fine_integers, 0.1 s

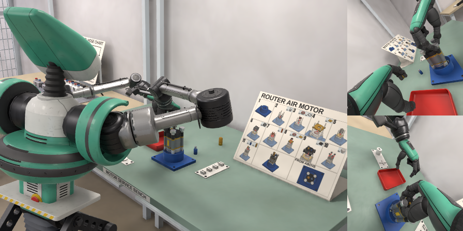R 477 -127 146, 0 0 -100, 97 23 0, 9, tips 8 35 122, 25 58 124, 5 61 124, -10 42 57, -21 41 52. L 621 -51 121, 5 -34 -94, -12 93 -34, 68, tips 15 -5 125, 24 -88 125, 6 -88 125, -10 -40 66, -22 -39 60. Base. Camera -747 -883 722, 81 48 -34, 51 -86 1
47701,-12718,14575,-19450,-24666,42,920,797,3520,12204,2516,5802,12397,455,6077,12389,-1001,4154,5684,-2135,4081,5168,62123,-5104,12077,-1909,30596,-5355,6800,1458,-519,12459,2420,-8817,12540,608,-8820,12546,-985,-4015,6589,-2161,-3896,5976,0,0,0

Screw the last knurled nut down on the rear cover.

47904,-12831,14333,-19517,-24598,94,0,1400,4621,11904,2316,5305,12197,553,5572,12188,-1039,4184,5658,-2135,4181,5068,62219,-5147,12021,-1913,30606,-5349,6816,1468,-442,12457,2421,-8834,12539,608,-8836,12548,-987,-4018,6602,-2142,-3897,5979,10,-7,-1
